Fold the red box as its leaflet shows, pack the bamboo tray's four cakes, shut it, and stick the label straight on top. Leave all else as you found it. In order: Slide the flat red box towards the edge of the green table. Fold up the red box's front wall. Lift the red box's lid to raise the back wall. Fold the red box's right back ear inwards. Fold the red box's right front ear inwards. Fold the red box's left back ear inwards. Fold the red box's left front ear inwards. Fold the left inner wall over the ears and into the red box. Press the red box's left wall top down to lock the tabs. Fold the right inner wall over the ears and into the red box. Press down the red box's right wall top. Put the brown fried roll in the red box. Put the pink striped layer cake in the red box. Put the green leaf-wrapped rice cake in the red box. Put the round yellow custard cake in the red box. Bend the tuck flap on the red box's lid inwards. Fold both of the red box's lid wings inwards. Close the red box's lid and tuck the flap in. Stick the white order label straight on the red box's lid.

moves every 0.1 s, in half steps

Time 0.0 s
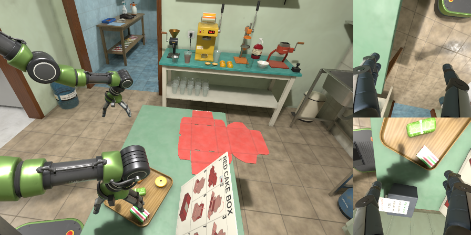C538 R457656323500600500599500513126t500425646i512574647m488574647e399571294 L418665464500600500401500487126t500575645i512426647m488426647e373575416

R497498497 L497496497
B500502500
B501506499
L498498499 B503511497
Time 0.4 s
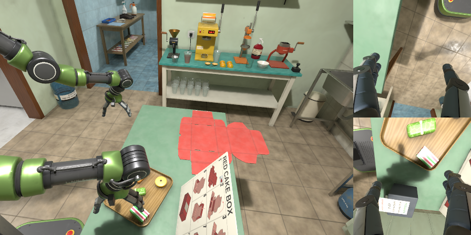C538 R457656324500600500599500512126t500425646i512574647m488574647e399572295 L418664465500600500401500488126t500575645i512426647m488426647e373575417

B505517496
B506523495
B508529494
B509535493
